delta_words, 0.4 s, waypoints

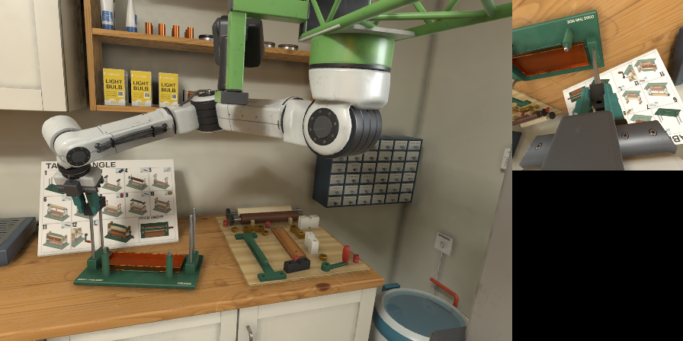R -428 322 812, -1 91 41, -100 0 -3, 24. Base. Camera 1423, 1 23 97, 100 -6 0

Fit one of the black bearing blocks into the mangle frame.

R down 79 tipaway 0 close 11 B500500500
